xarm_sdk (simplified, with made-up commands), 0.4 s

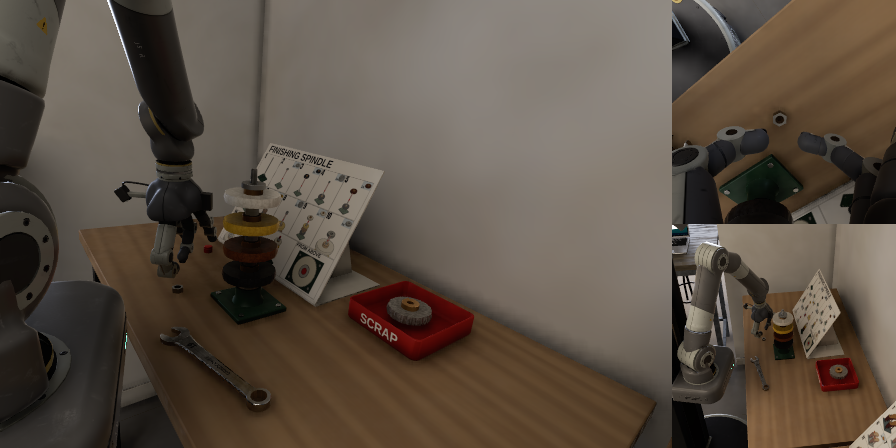R 237 422 54, 3 6 -100, 39 92 7, 30, tips 0 -28 158, 30 125 157, 0 25 160, -30 124 157. Camera 199 -324 374, 42 86 -28, 91 -41 11
arm.set_servo_cartesian([236.9, 422.2, 53.7, 175.9, 0.0, 156.8])
arm.set_gripper_position(166)
arm.move_thumb(0.0, -28.1, 158.2)
arm.move_index(30.3, 124.9, 156.9)
arm.move_middle(0.0, 24.9, 159.7)
arm.move_ring(-30.3, 123.7, 157.1)

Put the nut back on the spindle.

arm.set_servo_cartesian([237.2, 421.5, 15.9, 176.1, 0.0, 155.1])
arm.set_gripper_position(164)
arm.move_thumb(0.0, -27.1, 158.2)
arm.move_index(30.3, 125.4, 157.1)
arm.move_middle(0.0, 25.4, 159.7)
arm.move_ring(-30.3, 124.3, 156.4)
